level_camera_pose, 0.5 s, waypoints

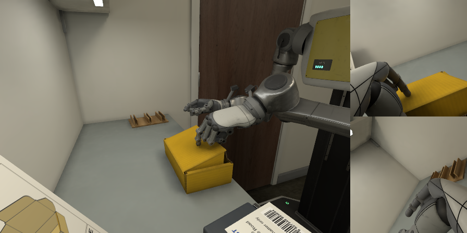R 58 210 689, -72 8 -69, -69 1 72, 14, tips 15 29 134, 17 72 135, 6 48 80, -11 43 71. L 94 248 478, -31 91 27, 92 22 31, 30, tips 13 -18 134, 17 -81 135, 7 -47 75, -11 -45 66. Base. Camera 343, -1 32 95, 100 2 0
R514552422428508431431501572014t500500500i500500500m500500500r500500500 L523562370469591527592522531030t500500500i500500500m500500500r500500500 B500500500

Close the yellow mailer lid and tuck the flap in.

Ri499500500 L527564370487594532595503530032t500501500m500500499
